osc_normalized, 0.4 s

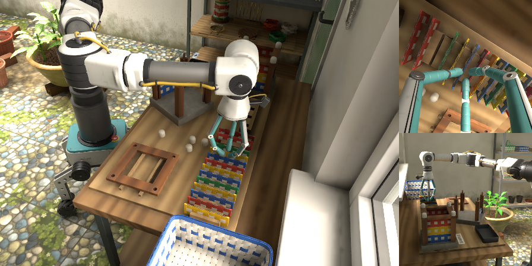R 474 -665 860, 0 1 -100, -50 -87 0, 13, tips 0 -13 199, 11 7 199, -11 6 199. Base. Camera 247 -1252 1481, 17 73 -67, 98 -19 5

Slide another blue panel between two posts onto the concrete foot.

[0.001, -0.003, -0.003, 0.000, 0.000, 0.000, 0.84, 0.000, 0.000, 0.000, 0.000, 0.000, 0.000, 0.000, 0.000, 0.000, 0.000, 0.000, 0.000]
